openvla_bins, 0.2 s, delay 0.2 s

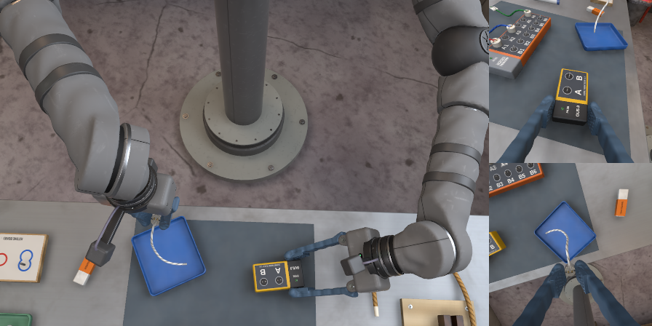R -145 87 710, 0 37 93, -98 -17 7, 15. L 96 202 798, -76 30 58, -10 -93 36, 48. Camera 843, 0 -36 -93

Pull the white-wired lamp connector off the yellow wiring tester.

128 128 128 128 128 128 1 128 128 128 128 128 128 151
